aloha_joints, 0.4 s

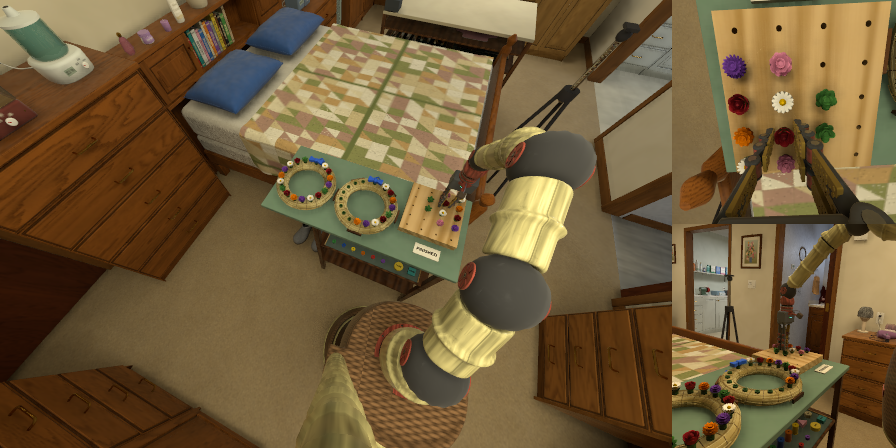R joints 11 37 25 76 1 42 -3, 682 -129 864, 0 1 -100, 15 99 1, 29. Torso joints 246. Base. Camera 41 206 1717, 43 12 -90, 26 -97 0
[0.199, 0.642, 0.440, 1.326, 0.011, 0.731, -0.058, 0.22, 0.246, 0.000, 0.000, 0.000]

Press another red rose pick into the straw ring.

[0.189, 0.577, 0.422, 1.354, 0.007, 0.789, -0.062, 0.18, 0.246, 0.000, 0.000, 0.000]
